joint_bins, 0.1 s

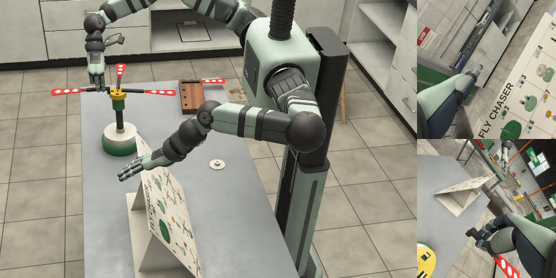R joints 121 15 0 63 -49 -50 -56, 583 -166 310, 0 0 -100, 12 99 0, 7, tips 13 29 105, 20 49 106, 5 50 105, -8 35 47. L joints 152 69 32 121 50 2 -59, 470 322 317, 1 -1 -100, -96 27 -1, 25, tips 47 -87 62, 23 -120 82, 3 -129 85, -15 -122 82. Torso joints 809. Base. Camera 591 1393 1292, -19 -77 -61, -98 21 4

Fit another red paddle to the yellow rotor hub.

129 126 128 129 129 129 129 0 128 128 128 128 128 128 128 128 128 128 128 128 129 131 127 126 128 127 125 78 128 128 128 128 128 128 128 128 128 128 128 128 128 128 112 128
